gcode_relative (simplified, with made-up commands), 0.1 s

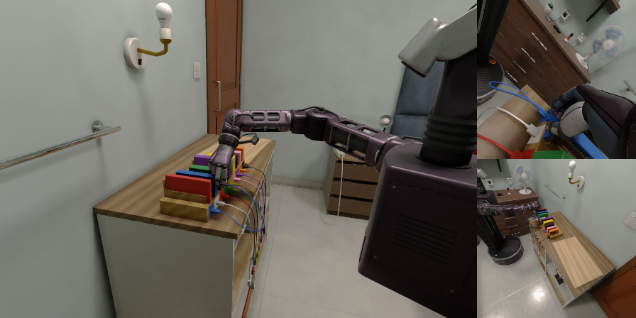R 542 -21 880, 8 8 -99, -43 90 4, 8, tips 13 28 104, 21 48 105, 5 48 105, -9 36 47, -18 36 43. Base. Camera 54 476 1214, 61 -71 -34, -75 -66 3

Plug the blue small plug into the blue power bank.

G91 G1 X0.5 Y-0.6 Z-0.2 A0.0 B0.0 C0.0 S0.0
